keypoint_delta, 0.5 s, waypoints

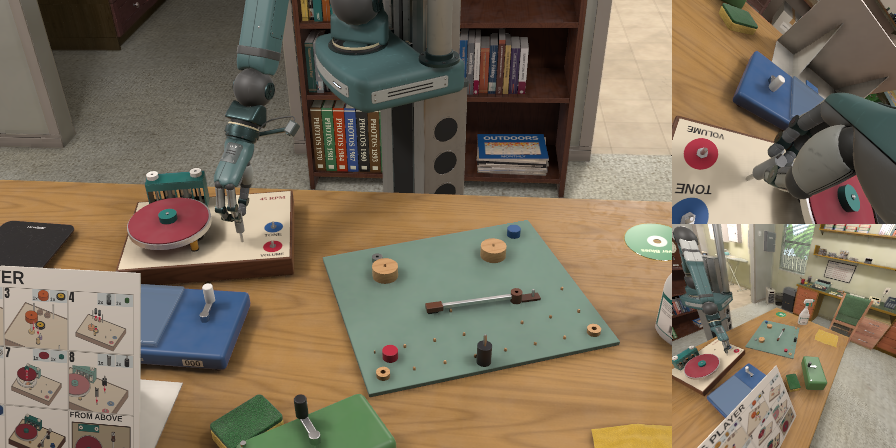R -239 811 1225, -3 100 -3, -46 -4 -89, 8, tips 15 35 124, 23 58 125, 6 58 125. Base. Camera 924, -4 57 82, 100 6 0

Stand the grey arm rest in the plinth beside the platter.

R500516500497500493504501508t500512496i499494498m500494497 B500500500
